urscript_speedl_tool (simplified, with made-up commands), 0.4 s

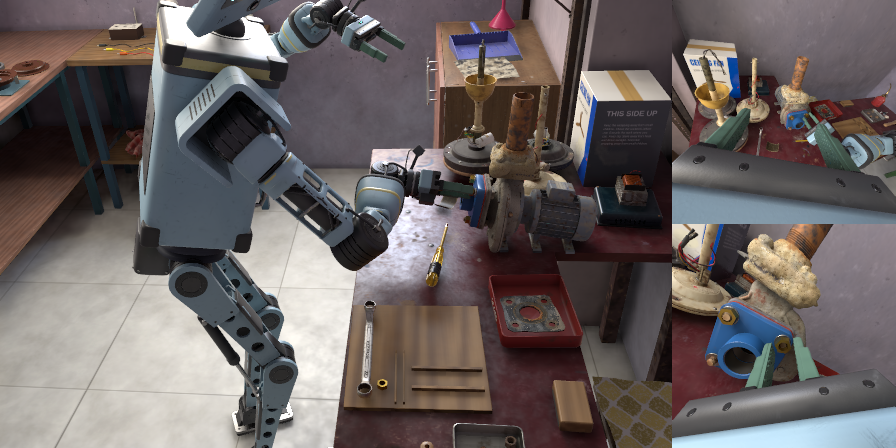R 273 863 1426, 98 15 -14, 2 -74 -67, 27. L 110 593 1706, 79 39 -48, -52 0 -85, 90. Base. Camera 1773, -3 55 83, 100 6 0

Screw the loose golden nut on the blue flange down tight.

right: speedl(in_tool([-0.001, 0.000, 0.001, 0.00, 0.00, 0.00]), a=5)
right: rq_move(222)
left: speedl(in_tool([0.000, 0.000, 0.000, 0.00, 0.00, 0.00]), a=5)
left: rq_move(46)
set_base([0.000, 0.000, 0.000])
